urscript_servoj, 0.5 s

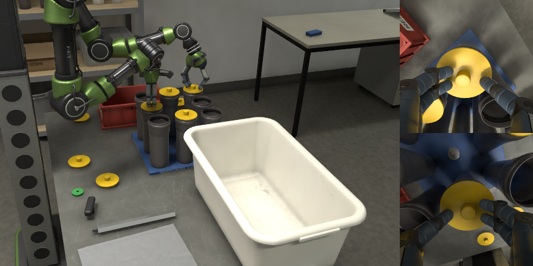R joints -19 -10 124 31 -90 132, 381 -61 243, -1 -3 -100, -27 -96 3, 37, tips 0 -27 145, 12 26 147, -12 27 147. L joints -16 19 90 19 -76 151, 598 42 240, -4 2 -100, 70 -71 -4, 37, tips 0 28 145, 12 -27 146, -12 -27 147. Torso joints 715. Base. Camera -24 -1627 1038, 32 80 -50, 94 -35 4
servoj([-0.3374, -0.1729, 2.1706, 0.5331, -1.5771, 2.2986]) # right
rq_move(180) # right
set_thumb([0.000, -0.027, 0.145]) # right
set_index([0.012, 0.026, 0.147]) # right
set_middle([-0.012, 0.027, 0.147]) # right
servoj([-0.2729, 0.3290, 1.5648, 0.3293, -1.3244, 2.6359]) # left
rq_move(179) # left
set_thumb([0.000, 0.028, 0.145]) # left
set_index([0.012, -0.027, 0.146]) # left
set_middle([-0.012, -0.027, 0.147]) # left
set_torso([0.715])
set_base([0.000, 0.000, 0.0000])

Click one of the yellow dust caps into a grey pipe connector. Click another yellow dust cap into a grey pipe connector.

servoj([-0.3717, -0.1666, 2.3537, 0.5513, -1.8181, 2.1958]) # right
rq_move(93) # right
set_thumb([0.000, -0.049, 0.145]) # right
set_index([0.012, 0.048, 0.147]) # right
set_middle([-0.012, 0.048, 0.147]) # right
servoj([-0.2722, 0.3295, 1.5651, 0.3295, -1.3255, 2.6354]) # left
rq_move(94) # left
set_thumb([0.000, 0.049, 0.146]) # left
set_index([0.012, -0.048, 0.147]) # left
set_middle([-0.012, -0.048, 0.147]) # left
set_base([0.000, 0.000, 0.0001])
